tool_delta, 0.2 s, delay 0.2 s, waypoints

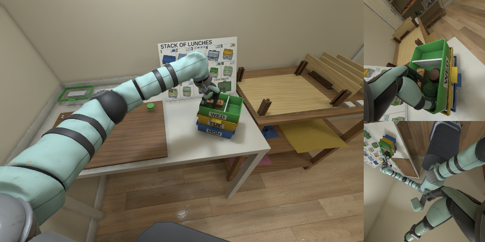R 456 -60 -128, -69 -41 59, -58 80 -13, 81, tips 13 -10 103, 18 89 104, 3 90 105. L 96 425 463, -16 98 -9, -86 -19 -47, 25, tips 13 -13 105, 13 -65 105, 5 -36 60. Base. Head 16 42. Camera 569, -3 75 66, 100 4 0

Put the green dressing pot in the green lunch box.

R500500500500500500500 L500500500493500500501t500500500i499499500m500499503 B500500500
